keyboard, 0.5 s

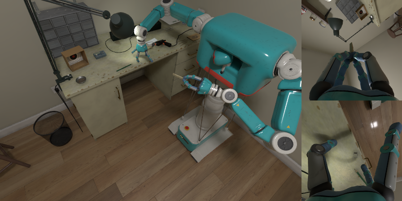R -63 749 1055, 1 100 1, -59 1 -81, 84, tips 0 -52 123, 95 0 110, 0 45 123, -96 0 108. L 176 545 591, -89 -7 45, -3 99 10, 3, tips 0 8 122, 5 0 122, 0 -9 123, -5 0 123. Camera 1540, 0 77 64, 100 -1 0

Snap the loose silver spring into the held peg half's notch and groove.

R> a2 f3 s5 i1 e48 x36 thumb 0 13 -6 middle 0 -18 -11 L> x3
